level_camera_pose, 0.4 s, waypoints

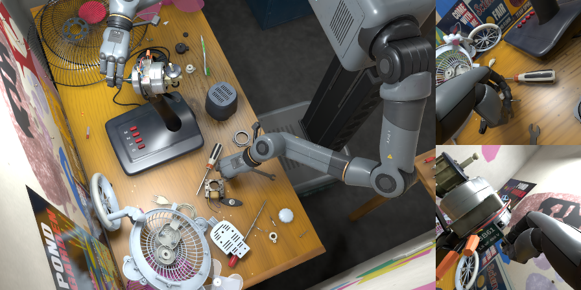R -229 998 582, -17 80 -58, -4 -59 -81, 0, tips 16 41 122, 24 50 124, 6 51 123, -14 43 56. L 86 1351 458, -1 100 0, 96 1 29, 0, tips 17 -38 107, 24 -51 109, 6 -45 65, -13 -42 58. Base. Camera 1384, 3 93 38, 100 -4 0
R443750395483580442496441419000t500500500i500500500m500500500r500500500 L522838364499600500596501529000t500500500i500500500m500500500r500500500 B500500500

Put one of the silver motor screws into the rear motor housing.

R443748395483580442496441420000t506529486i499488495m500491495 L522837365499600500596501529000t501498499i500503498m500501501
